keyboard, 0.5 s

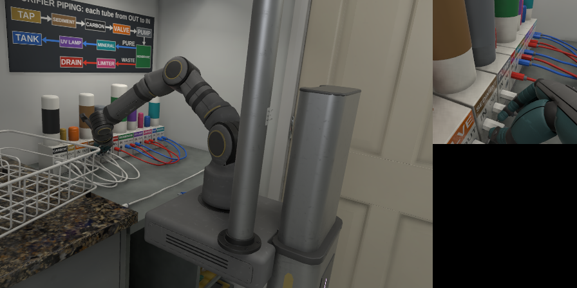R -409 388 1188, -61 75 25, 52 14 84, 5, tips 12 29 104, 13 55 106, 6 38 52. Base. Camera 447, 2 26 97, 100 -9 0

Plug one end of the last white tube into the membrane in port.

> d61 r32 s26 i1 e21 l2 z3 thumb 0 -2 0 index 1 -4 0 middle 0 0 5
